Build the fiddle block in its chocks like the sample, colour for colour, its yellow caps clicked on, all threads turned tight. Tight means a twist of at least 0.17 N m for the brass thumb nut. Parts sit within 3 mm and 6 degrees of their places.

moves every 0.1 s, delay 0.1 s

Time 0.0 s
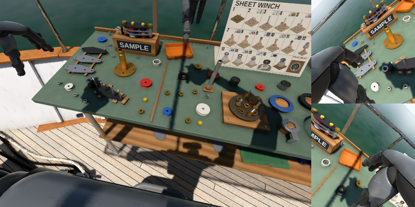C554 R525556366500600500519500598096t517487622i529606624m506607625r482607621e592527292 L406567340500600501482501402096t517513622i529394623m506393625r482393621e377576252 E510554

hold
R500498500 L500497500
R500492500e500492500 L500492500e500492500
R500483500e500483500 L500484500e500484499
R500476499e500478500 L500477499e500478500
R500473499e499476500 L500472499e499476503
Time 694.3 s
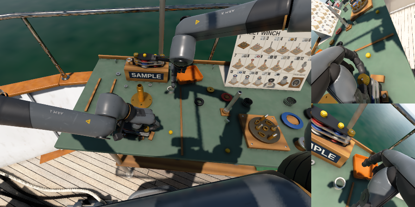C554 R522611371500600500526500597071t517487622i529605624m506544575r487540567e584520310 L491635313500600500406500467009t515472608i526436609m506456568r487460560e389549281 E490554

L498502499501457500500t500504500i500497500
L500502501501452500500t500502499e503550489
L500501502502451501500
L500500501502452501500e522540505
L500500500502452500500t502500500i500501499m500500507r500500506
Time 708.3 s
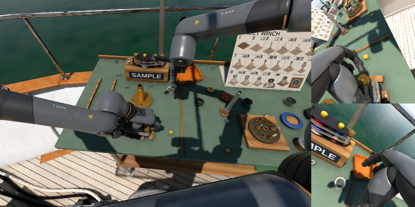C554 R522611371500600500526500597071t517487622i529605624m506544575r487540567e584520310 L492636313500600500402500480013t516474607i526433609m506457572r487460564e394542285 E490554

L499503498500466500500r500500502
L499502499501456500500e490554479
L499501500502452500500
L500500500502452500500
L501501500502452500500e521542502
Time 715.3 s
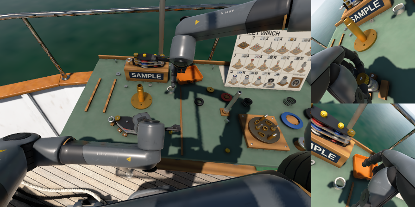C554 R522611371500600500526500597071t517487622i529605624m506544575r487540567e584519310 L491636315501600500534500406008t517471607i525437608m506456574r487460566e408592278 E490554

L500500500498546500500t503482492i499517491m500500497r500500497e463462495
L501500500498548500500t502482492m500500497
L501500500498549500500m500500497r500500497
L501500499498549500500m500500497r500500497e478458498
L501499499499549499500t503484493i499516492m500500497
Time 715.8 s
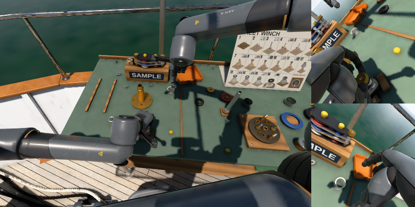C554 R522611371500600500526500597071t517487622i529605624m506544575r487540567e584519311 L492636315499600500455500411007t517470607i525437608m506456569r487459561e392574276 E490554

L501499499499548499500t503486494i499514493m500500497r500499498e498449514
L501498499499544499500t502493497i500508497m500500499r500500499
L502497500500535500500t500500499i500501500m500500502r500500501
L501497501500516500500t500501500i500499500
L501498500500494500500t500501500i500498499
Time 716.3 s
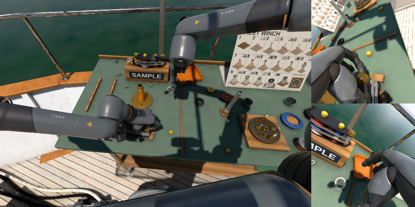C554 R522611371500600500526500597071t517487622i529605624m506544575r487540567e584519310 L492637314500600500404500471008t516471607i525437609m506456566r487459558e392548283 E490554

L500500498500475501500t500502500i500498499
L499501498501461501500t500502499i500498500
L499502500502453500500e497553482
L500501501502451500500
L500500501502451500500
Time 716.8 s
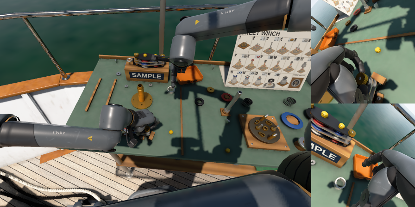C554 R522611371500600500526500597071t517487622i529605624m506544575r487540567e585519311 L492636314500600499427499431012t516474607i526434608m506456568r487459559e389564277 E490554

L500500501502451500500i500499500m500500501r500500501
L499500500502451501500t501500501i500500501m500500507r500501506e532540507
L499499500502451501500m500500506
L499499500503456501500t501496500i500504500m500500505r500500505
L500499499502464501500t501495499i500504498m500500501e533527502
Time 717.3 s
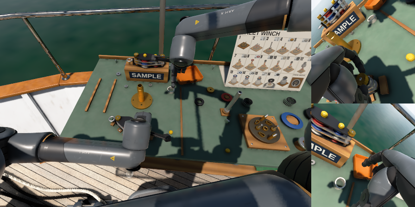C554 R522611371500600500526500597071t517487622i529605624m506544575r487540567e584519311 L491636315501600499508499400013t517474608i526433609m506456573r487460564e402586278 E490554

L500499499501482501500t501490497i499509496m500500497r500499498
L499499500500505501500t503484494i499515492r500500497
L498500501500525500500t504482493i499517491m500500497r500500497
L498500501499539500500t504481491i499517490m500500497r500500497e465469498
L498500501499546500500i499514492m500500497r500500497
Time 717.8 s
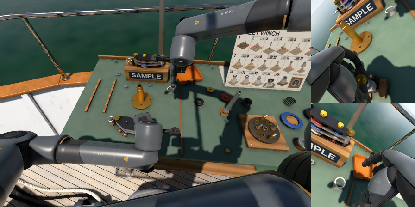C554 R522611371500600500526500597071t517487622i529605624m506544575r487540567e584519311 L491637315500600500522500402007t516470607i525438608m506456571r487460563e405590278 E490554

L499500501499548500500t502481491i499515492m500500497r500500497e464460493
L499500501499548499500m500500497r500500497
L498499502499548499500
L497499503499548500500t500486493i499511494m500500497r500499498e485454504
L498499503499549500500t499491496i499507497m500500497r500499498
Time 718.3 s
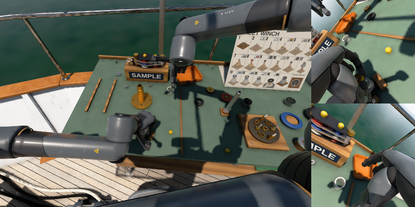C553 R522611371500600500526500597071t517487622i529605624m506544575r487540567e584520311 L492637314500600500440500420001t520466607i525441607m506456567r487459559e389570276 E490554

L498498503499544499500t499496498i500504498m500500499r500499500
Re500500500 L499496504500535499500t497503501i500498500m500500504r500501504e516444524
L500496504500523500500t496510502i501491502m500500506r500500507e517455520
Lt496512503i501489502m500500506r500500507e511475511
L499500500500499500500t496513503m500500506r500501505
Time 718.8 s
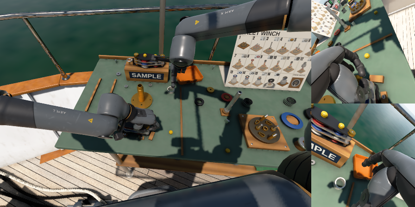C554 R522611371500600500526500597071t517487622i529605624m506544575r487540567e584519311 L492637314500600500403500477000t521464606i525440607m506456568r487459561e393545285 E490554

Lt494513503m500500505r500501503
Lt494512501
L496500503t494512501
Lt494512501
R498500501 Lt493511500
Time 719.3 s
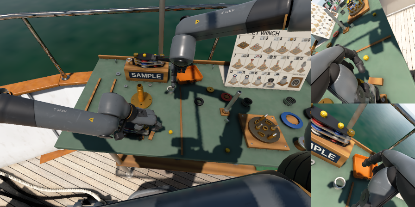C553 R522611371500600500526500597071t517487622i529605624m506544575r487540567e584519311 L493636313500600499403500476012t520473607i526432609m506456575r487460567e393545285 E490554

hold
hold
L493502504t493509500
L493502504501499500500
L493502504501498500500
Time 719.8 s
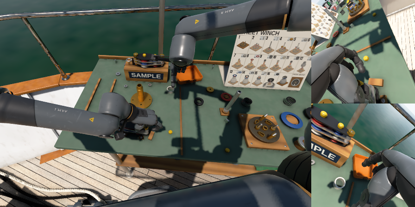C553 R522611371500600500526500597071t517487622i529605624m506544575r487540567e583519311 L493636313500600499403500476015t518475606i526432609m506456575r487460567e393545285 E490554

R498501501 L493503504500492500500
L493504504500482500500
L493504503501471500500
R499500500 L493503502501462500500t494509499
L494502502502457500500t495507499
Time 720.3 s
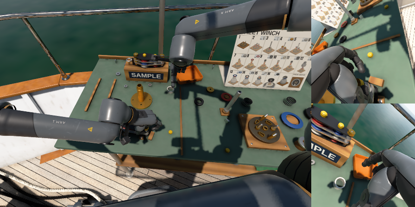C554 R522611371500600500526500597071t517487622i529605624m506544575r487540567e584519311 L493636313500600499412499453016t517476606i526432609m506456575r487460567e389557280 E490554

L499500500502456499500t503496500e508543490
L501500500502462500500t505494500
L502500500502471500500t504495500
L501500500501483500500t502497501
L500499500501493500500
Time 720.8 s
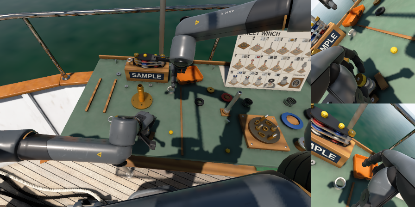C554 R522611371500600500526500597071t517487622i529605624m506544575r487540567e584519311 L492637314500600500464500407017t516477606i526432609m506456575r487460567e392577275 E490554

hold
hold
L500500500
hold
L499500501
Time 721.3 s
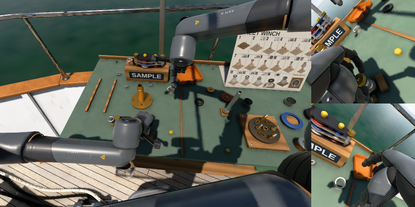C554 R522611371500600500526500597071t517487622i529605624m506544575r487540567e584519311 L492637314500600500470501405015t517476608i526432609m506456575r487460567e394579275 E490554

L496499504t501497499i500504499m500500499r500500499
L495499506500501500500t500497500i499504500m500500501r500500501
L497499504t500496500i499505500m500500501r500500501
L499500502t500502500i500504500
Lt500502500i500505500
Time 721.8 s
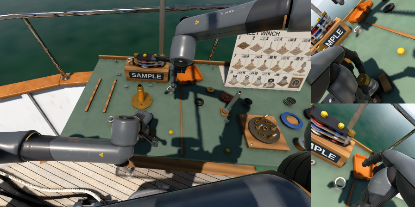C554 R522611371500600500526500597071t517487622i529605624m506544575r487540567e584519311 L491636316500600500469501405011t517474607i526436609m506456575r487460567e393578275 E490554

Lt500495499i499505498m500500498r500500499
Lt501486495i499510494m500501497r500500497
Lt502479492i499516490m500500497
Li499517489m500500497r500500497
L499501501500503500500t503480492i499518489m500500497r500500497
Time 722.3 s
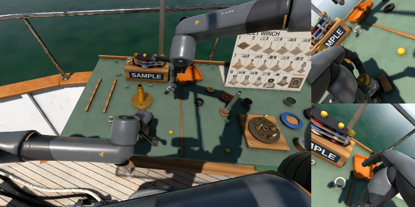C554 R522611371500600500526500597071t517487622i529605624m506544575r487540567e584519311 L491636316500600501469501405009t517473607i525438609m506457573r487460565e393578275 E490554

L499501501499510500500i499519489m500500497r500500497
L500500501499516500500m500500497r500500497e492483501
L500500500499519500500
L500501500499520500500m500500497r500500497
L500500500499520500500
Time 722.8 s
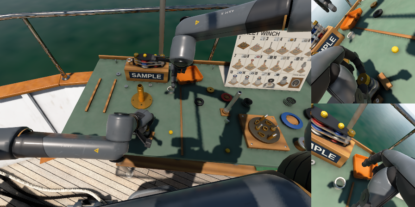C554 R522611371500600500526500597071t517487622i529605624m506544575r487540567e584519310 L491636316500600500447500415008t517471607i525438609m506456568r487460560e389571275 E490554

L499500500500520500500m500500497r500499498
L499500500500520500500
L499500500499520500500
L500499501499520500500i499519488m500499498r500499499e500475509
L499499501499518500500
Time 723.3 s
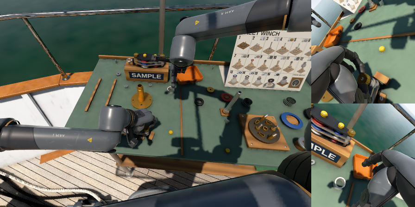C554 R522611371500600500526500597071t517487622i529605624m506544575r487540567e584519311 L491636316500600501423500437008t517471607i525438609m506456565r487459558e387563276 E490554

L499499501500513500500
L499499501500508500500
L499499500499507500500
R499500500 L499499500499507500500
L499498501500507500500
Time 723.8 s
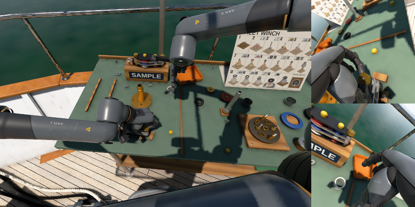C554 R522611371500600500526500597071t517487622i529605624m506544575r487540567e584519310 L491636316500600500410500455008t518471607i525438609m506455563r487458557e388555279 E490554

L499498501500506500500
hold
hold
L500500500500500500500
hold
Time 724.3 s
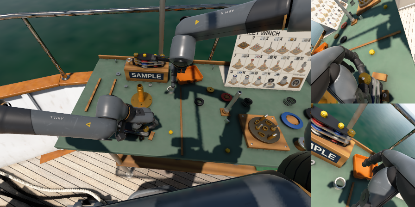C554 R522611371500600500526500597071t517487622i529605624m506544575r487540567e584519310 L491636315501600500407501462008t518471607i525438609m506455563r487458557e389552280 E490554

L499499500
hold
Lt502483492i499518488r500499499
Lt501491497i499509495
Lt500501500i500501500r500501500
Li500499500r500501501
L499499501500499500500t500502500i500499500
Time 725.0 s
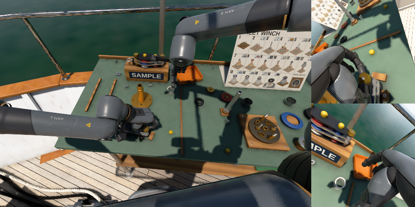C554 R522611371500600500526500597071t517487622i529605624m506544575r487540567e584519311 L491636315501600500407501462010t518472608i525437610m506455563r487458557e389552280 E490554

L499500500500494500500t500502499i500498499
L499501499500486500500t500503500i500497499
L500501498500477501500i500497499
L500501498500469501500t500501500i500496500m500501502r500500502
L501501499501464500500i500498500m500501504r500501503
